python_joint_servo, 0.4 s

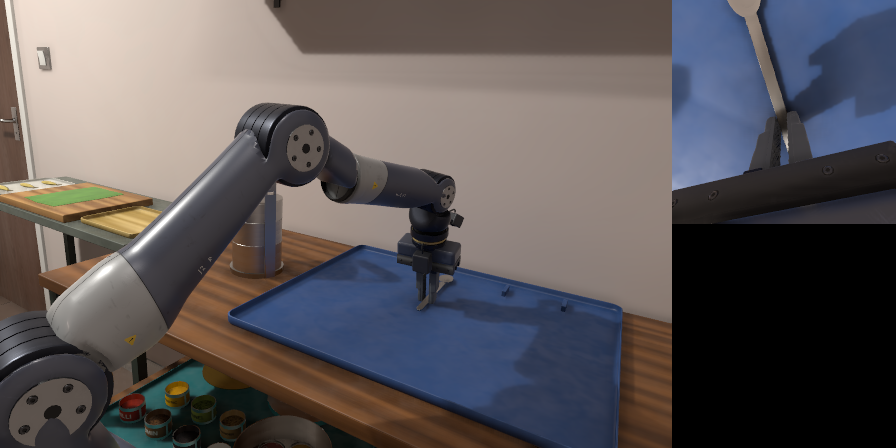R joints 17 57 44 4 67 -19, 693 -181 21, 21 0 -98, 2 -100 0, 11. Torso joints 376. Base. Camera -133 -445 401, 83 49 -28, 52 -85 5
arm.servo_j([0.299, 0.995, 0.771, 0.066, 1.176, -0.340])
arm.gripper.move(0.011)
torso.move(0.376)
base.move(0.000, 0.000, 0.000)

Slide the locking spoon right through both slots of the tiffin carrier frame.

arm.servo_j([0.331, 0.840, 1.051, 0.078, 1.055, -0.384])
arm.gripper.move(0.000)
